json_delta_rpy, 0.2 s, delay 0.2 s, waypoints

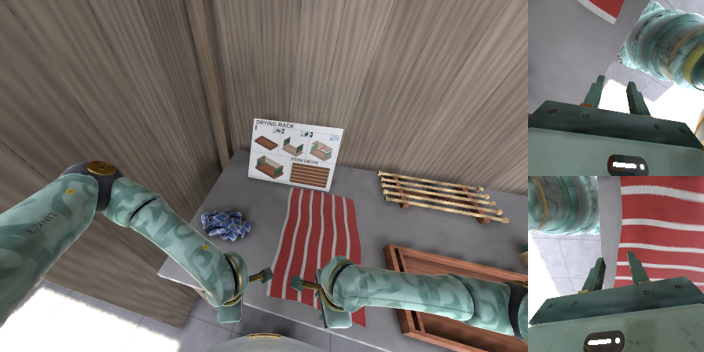R 218 -157 77, 0 0 -100, 100 1 0, 40. L 227 75 92, 1 0 -100, -100 -7 -1, 40. Base. Head 0 44. Camera 117 0 665, 72 0 -69, 0 -100 0

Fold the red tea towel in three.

{"right": {"position": {"x": -0.9, "y": 0.3, "z": 0.0}, "rotation": {"roll": 0.2, "pitch": 0.3, "yaw": -0.7}}, "left": {"position": {"x": -5.8, "y": 5.3, "z": -15.4}, "rotation": {"roll": 0.0, "pitch": 0.0, "yaw": -3.8}}, "head": {"pan": -0.6, "tilt": 0.1}}
